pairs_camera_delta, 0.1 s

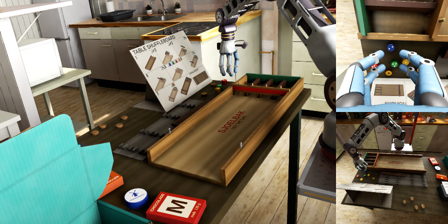R 287 -189 1515, 13 92 38, -52 38 -76, 33, tips 19 -25 147, 18 25 147, -18 26 146, -18 -24 146. Base. Camera 543, -12 -91 -39

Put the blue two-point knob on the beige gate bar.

position x=+2 y=+18 z=+9 rotation rx=+0.3 ry=-0.1 rz=+0.1 thumb thumb_x=+0 thumb_y=-1 thumb_z=-1 index index_x=+0 index_y=+0 index_z=+0 middle middle_x=+0 middle_y=+0 middle_z=+0 ring ring_x=+0 ring_y=+0 ring_z=+0 | base forward=+0 left=+0 turn_left=+0.0
